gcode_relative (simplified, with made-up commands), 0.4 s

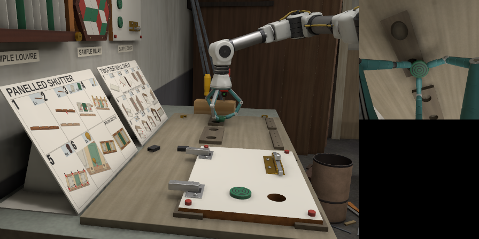R 341 -614 23, 0 0 -100, -20 98 0, 42, tips 0 -27 167, 24 14 167, -23 13 168. Base. Camera 956 596 360, -33 -91 -23, -94 34 1

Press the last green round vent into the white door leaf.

G91 G1 X-30.0 Y34.9 Z-4.7 A0.0 B0.0 C0.0 S27.0
